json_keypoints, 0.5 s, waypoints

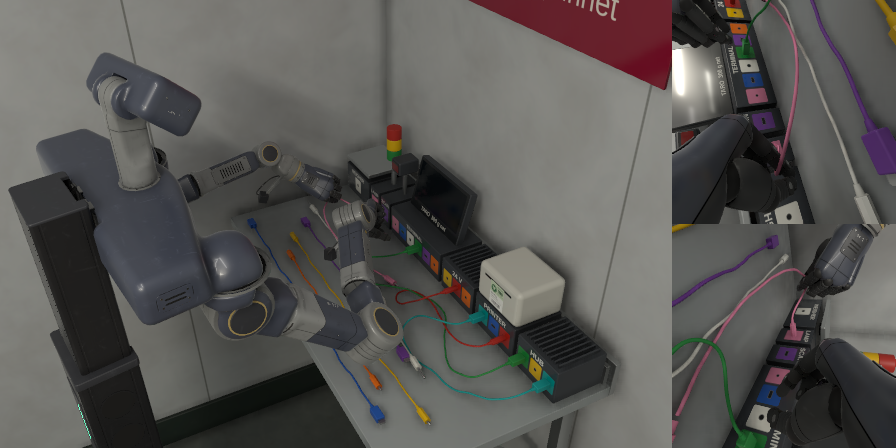R 613 103 89, 70 -11 -71, 16 99 0, 5, tips 15 33 125, 16 61 125, 6 44 75, -10 40 66, -21 39 60. L 630 353 60, 68 23 -70, -25 97 8, 0, tips 14 -41 124, 17 -52 126, 7 -44 69, -10 -41 61, -21 -40 55. Base. Camera -223 -1016 1091, 44 70 -57, 83 -56 -5
{"right": {"points": [529.1, 116.7, 174.1, 610.7, 91.0, 89.1, 614.6, 115.5, 89.1], "thumb": [15.0, 32.5, 124.6], "index": [15.6, 60.7, 125.0], "middle": [5.8, 43.8, 74.6], "ring": [-9.8, 40.1, 65.8], "little": [-20.9, 39.4, 59.7]}, "left": {"points": [548.2, 325.0, 143.1, 627.3, 362.7, 60.5, 632.2, 343.4, 58.8], "thumb": [14.2, -41.2, 123.8], "index": [16.7, -52.3, 125.9], "middle": [6.6, -43.9, 68.6], "ring": [-9.9, -41.0, 61.2], "little": [-21.4, -40.4, 55.3]}, "base": [0.0, 0.0, 0.000]}

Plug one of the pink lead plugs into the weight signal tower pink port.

{"right": {"points": [528.3, 117.0, 174.7, 610.0, 91.2, 89.7, 614.0, 115.9, 89.7], "thumb": [15.0, 32.4, 124.6], "index": [15.5, 61.1, 125.5], "middle": [5.7, 43.6, 74.5], "little": [-20.6, 39.5, 59.9]}, "left": {"points": [543.0, 349.8, 158.8, 606.6, 407.2, 74.3, 618.1, 390.8, 74.1], "thumb": [15.0, -44.6, 122.7], "index": [17.6, -45.7, 124.0], "middle": [6.6, -43.9, 69.2], "ring": [-10.0, -40.7, 61.7], "little": [-21.0, -40.4, 55.3]}, "base": [0.0, 0.0, 0.001]}
